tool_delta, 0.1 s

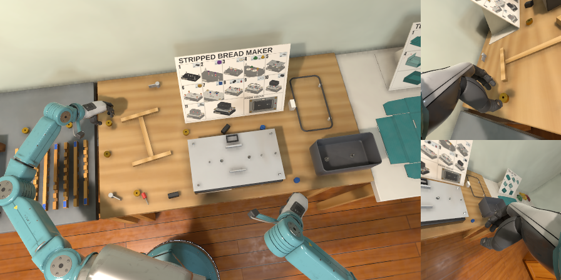R 228 932 95, 0 100 0, 69 0 72, 26, tips 15 26 125, 24 67 126, 7 67 126. L -429 1134 472, 0 100 0, -69 0 -72, 37, tips 15 -21 125, 23 -73 125, 6 -73 125. Base. Camera 1195, 0 95 32, 100 0 0

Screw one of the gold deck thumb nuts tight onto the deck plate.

R500500500500500500501t500501500m500500500 L501501512t500500500i500500500m500500500 B500500500
